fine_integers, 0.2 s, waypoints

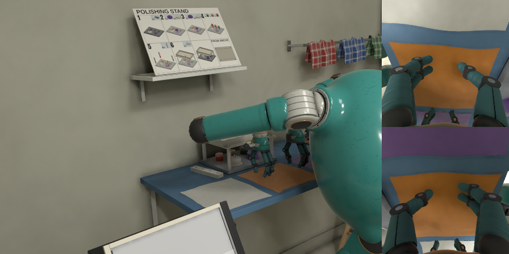R 363 -61 41, -1 0 -100, -100 -2 1, 48, tips 0 -33 145, 12 32 146, -12 32 146. L 366 131 46, -2 0 -100, 100 -1 -2, 48, tips 0 33 145, 12 -32 147, -12 -33 146. Base. Camera -725 1092 558, 84 -50 -21, -52 -85 -7
36305,-6066,4079,22341,-22008,-89,4788,0,-3291,14497,1152,3192,14616,-1151,3224,14626,36580,13079,4580,-22269,-22046,217,4837,0,3305,14523,1152,-3217,14678,-1152,-3267,14646,0,0,0

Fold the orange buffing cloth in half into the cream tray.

36406,-6170,2632,22406,-22072,-74,5041,0,-3471,14531,1152,3292,14651,-1152,3245,14662,36619,13097,3117,-22279,-22054,209,4982,0,3389,14595,1151,-3286,14626,-1152,-3327,14718,5,3,0
